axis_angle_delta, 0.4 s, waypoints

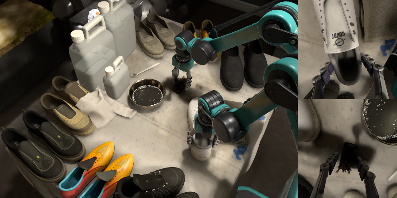R 665 -279 30, 0 0 -100, 99 -10 0, 56. L 433 -28 52, 0 0 -100, -87 -50 0, 79. Camera 260 542 1033, 37 -51 -78, -83 -55 -4

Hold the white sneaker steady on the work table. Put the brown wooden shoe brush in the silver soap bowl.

right position: 0.0 0.1 0.0; gripper: 1.6
left position: 0.0 -0.1 -0.1; rotation: 0.44 0.42 -0.79 0.1; gripper: 6.9
